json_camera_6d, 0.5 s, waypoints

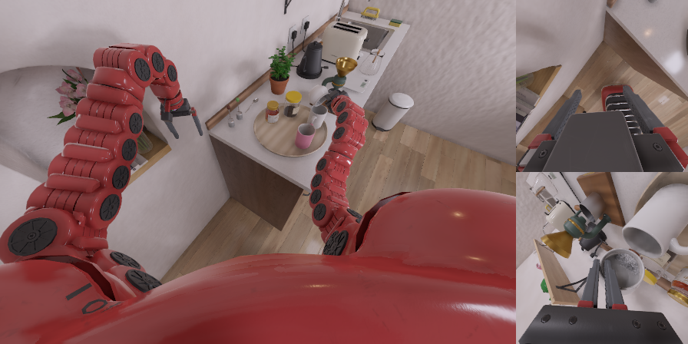R 319 -357 785, -1 -63 78, -77 50 40, 9. L -266 -147 659, 0 51 86, 98 -15 9, 80. Camera 669, 0 -51 -86
{"right": {"position": [0.319, -0.357, 0.785], "rotation": [0.634, 0.599, 0.489, -0.773, 0.496, 0.395], "gripper": 0.009}, "left": {"position": [-0.266, -0.147, 0.659], "rotation": [-0.174, -0.845, 0.506, 0.985, -0.149, 0.090], "gripper": 0.080}}

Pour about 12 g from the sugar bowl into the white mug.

{"right": {"position": [0.327, -0.343, 0.783], "rotation": [0.523, 0.535, 0.664, -0.853, 0.333, 0.402], "gripper": 0.000}, "left": {"position": [-0.266, -0.147, 0.659], "rotation": [-0.174, -0.845, 0.505, 0.985, -0.148, 0.091], "gripper": 0.080}}
